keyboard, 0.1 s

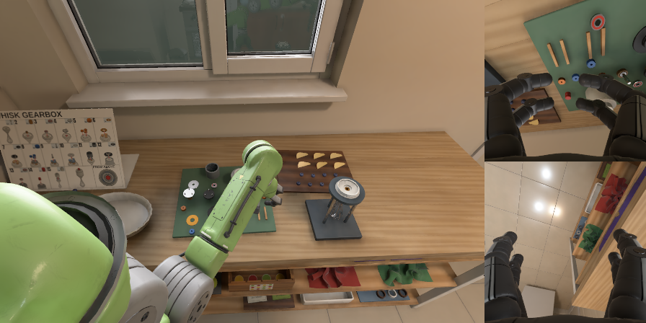R 582 530 108, 0 100 0, -38 0 93, 126, tips 18 -74 147, 18 74 147, -18 74 147, -18 -74 147. L 58 622 442, 6 96 28, -97 -1 23, 31, tips 19 23 131, 18 -24 131, -18 -23 131, -18 23 130. Base. Head 28 46. Camera 716, 0 72 70, 100 0 0

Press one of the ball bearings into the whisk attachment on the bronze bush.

L> a15 f13 s8 q3
